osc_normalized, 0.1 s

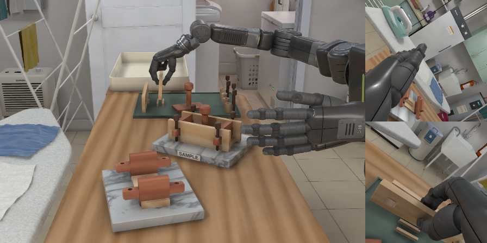R 507 -634 98, 19 -4 -98, 96 -22 19, 7, tips 15 35 124, 24 56 125, 6 57 125, -10 40 60, -21 40 54. L 466 202 284, 35 -93 6, -93 -34 14, 28, tips 55 -104 74, 26 -141 101, 5 -153 102, -17 -145 97, -40 -123 85. Base. Camera 806 837 506, -23 -91 -35, -97 25 0

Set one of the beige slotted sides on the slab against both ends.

[0.016, 0.125, 0.072, 0.001, -0.001, 0.014, 1.00, 0.000, 0.000, 0.000, 0.000, 0.000, 0.000, 0.000, 0.000, 0.000, 0.000, 0.003, -0.006, 0.000, 0.000, 0.000, 0.000, 0.002, 0.000, 0.000, 0.000, 0.000, 0.41, 0.000, 0.000, 0.000, 0.000, 0.000, 0.000, 0.000, 0.000, 0.000, 0.000, 0.000, 0.000, 0.000, 0.000, 0.000, 0.000, 0.000, 0.000]
